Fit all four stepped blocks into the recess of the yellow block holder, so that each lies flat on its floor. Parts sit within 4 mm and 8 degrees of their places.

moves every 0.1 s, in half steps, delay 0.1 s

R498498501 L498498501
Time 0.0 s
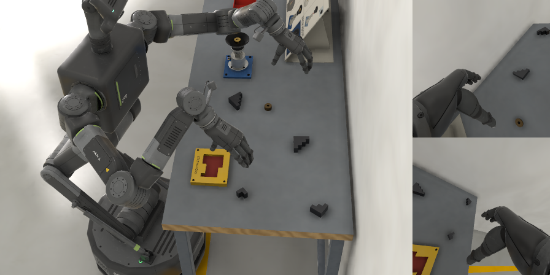C548 R495827527500600500592500460096t515488623i521606624m504606625r487607622l472604602e423820492 L548832626500600500408500539096t515512623i521394624m504394625r487393622l472396602e495830690

hold
Li501500500r500511501l500502501
Li502500500m501500500r500542494l502524507
Li502500500m502500500r502563467l506554496
Lr503550448l507560468
Ll505537455
Ll501510466
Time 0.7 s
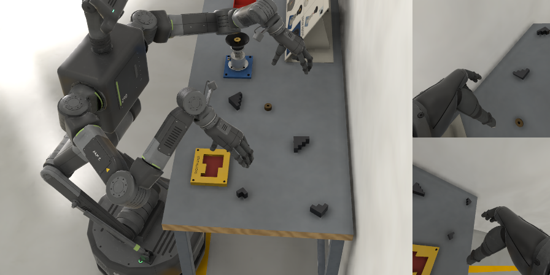C548 R495827527500600500592500460096t515488623i521606624m504606625r487607622l472604602e423820492 L548832626500600500408500539096t515512623i523395624m506394625r489458590l477451596e495830690

Ll500500486
Lr500499495l500499494
B500498496
Lr500500498 B500494485
Lr500500499 B501488470
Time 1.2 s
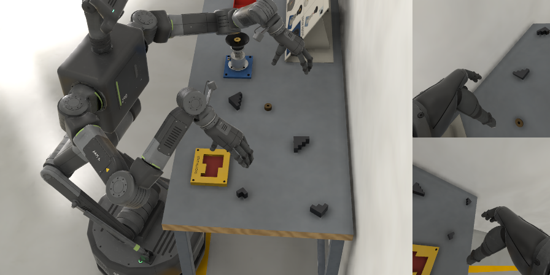C548 R494826526500600500591500460096t515488623i521606624m504606625r487607622l472604602e420820490 L548832624500600500408500540096t515512623i523394624m506394625r490460567l479461560e496830687

B501483456
B501478444
L495496495 B500474436
B500472431
B500472429
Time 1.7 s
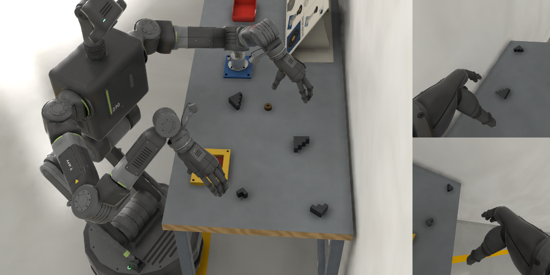C548 R471827497500600500582501442096t515488623i521606624m504606625r487607622l472604602e387820476 L543832582500600500418500558096t515512623i523394624m506394625r490460566l479461560e505830652

R497496503 B501473430
B501474435
B500477443
B500482454
B501488468
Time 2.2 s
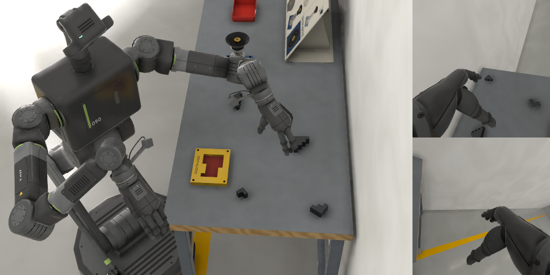C548 R437827470500600500567500425096t515488623i521606624m504606625r487607622l472604602e356820470 L526832538500600500433500574096t515512623i523394624m506394625r490460566l479461560e506830619

B500493483
hold
hold
hold
hold
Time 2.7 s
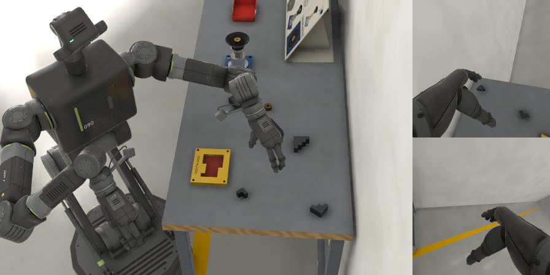C548 R426826465500600500562500421096t515488623i521606624m504606625r487607622l472604602e346820469 L520832527500600500438500578096t515512623i523394624m506394625r490460566l479461560e504830609

hold
hold
hold
hold
L519510495500496500500t500497501i500506501m500503500
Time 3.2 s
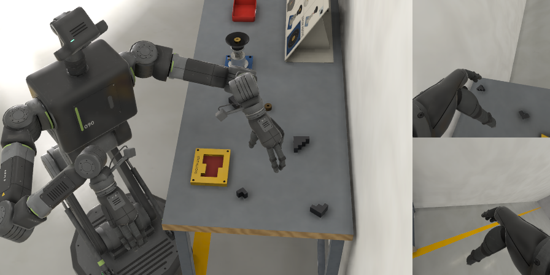C548 R426826465500600500562500421096t515488623i521606624m504606625r487607622l472604602e346820469 L520832527500600500438500578096t515512623i523394624m506394625r490460566l479461560e504830609

L540522487500492500500t500492501i500511501m500508500
L562538477500486500500t500488501i500514501m500512500
L578546473499484498500t500489500i501512500m500512500
L589556470499482498500t500489500i501504500m500512500
L593564469499480498500t500495500i500504500m500505500
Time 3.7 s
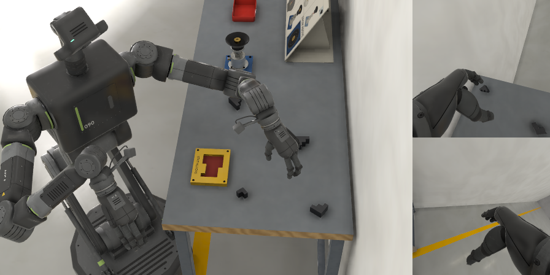C548 R426827465500600500562500421096t515488623i521606624m504606625r487607622l472604602e346820469 L536842521499600500430499571072t515497624i524412626m506410625r490460566l479461560e503832605

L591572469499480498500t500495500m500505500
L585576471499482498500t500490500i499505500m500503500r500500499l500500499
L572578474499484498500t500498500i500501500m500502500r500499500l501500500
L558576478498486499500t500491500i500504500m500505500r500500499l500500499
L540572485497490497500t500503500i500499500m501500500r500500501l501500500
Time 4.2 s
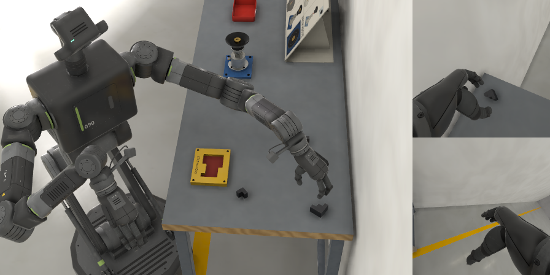C548 R426827465500600500562500421096t515488623i521606624m504606625r487607622l472604602e346820469 L555859515499600501421499561060t515490624i523415626m506414625r490460566l479461559e501833597

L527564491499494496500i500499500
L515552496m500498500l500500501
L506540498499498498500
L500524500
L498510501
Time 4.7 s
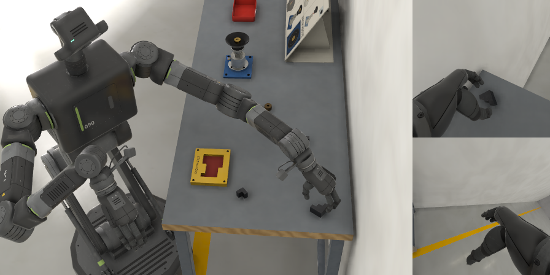C548 R426826465500600500562500421096t515488623i521606624m504606625r487607622l472604602e346820469 L561874513500600500418500558062t515492624i523415626m506415625r490460567l479461560e498837592

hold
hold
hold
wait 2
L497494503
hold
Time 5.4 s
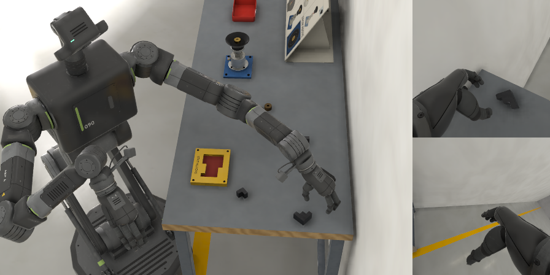C548 R426827465500600500562500421096t515488623i521606624m504606625r487607622l472604602e346820469 L561874513500600500418500557062t515492624i523415626m506415625r490460567l479461560e498838592

hold
hold
L498478494505496497500t500497500i500502500m500503500
L502462483512492492500t500495500i500504500m500505500
L504452468520492482500t500495500i500504500m500505500
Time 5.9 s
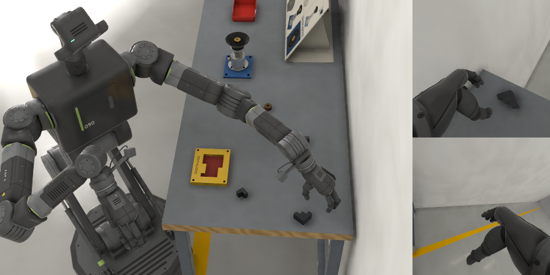C548 R427826465500600500562500421096t515488623i521606624m504606625r487607622l472604602e346820469 L561872512502600502417500556060t515491624i523416626m506416625r490460567l479461560e498837592

L503456458525494470500t500496500i500504500m500504500
L502464460516508460500t500491499i500504499m500504499r500500499l500500499
L499474467503522456500t500499500i500502500m500501500e504512515
L494490485488536462500t500501500
L485500498479546475500
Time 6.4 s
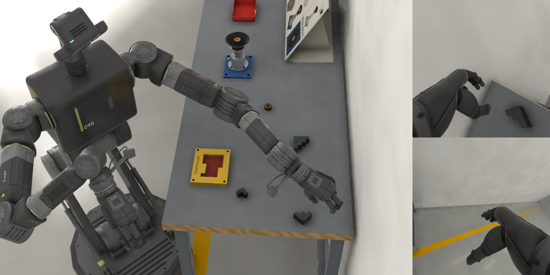C548 R426827465500600500562500421096t515488623i521606624m504606625r487607622l472604602e346820469 L563863503533594509426520564048t515484624i523421625m506421625r490460566l478461559e497834587

L474514511477548498500
L465520516480544518500
L463524516492528533500
L464524514505514540500
L468522513512504538500
